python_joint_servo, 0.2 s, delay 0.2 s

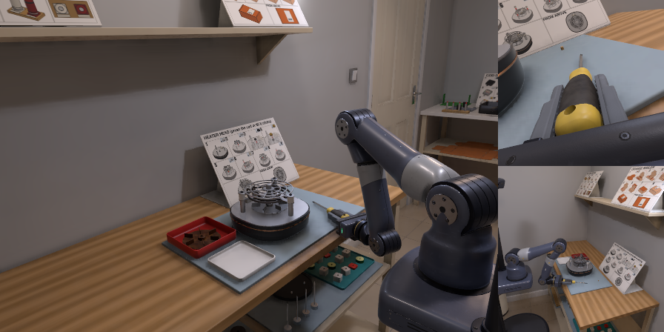R joints 22 78 122 0 -107 0, 459 -164 23, 92 -38 -5, -38 -92 1, 33. Torso joints 539. Base. Camera -108 803 571, 67 -67 -31, -72 -69 -5
arm.servo_j([0.388, 1.356, 2.129, 0.008, -1.866, -0.004])
arm.gripper.move(0.033)
torso.move(0.539)
base.move(0.000, 0.000, 0.000)

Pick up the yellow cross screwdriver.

arm.servo_j([0.389, 1.185, 2.221, 0.006, -1.720, -0.001])
arm.gripper.move(0.000)
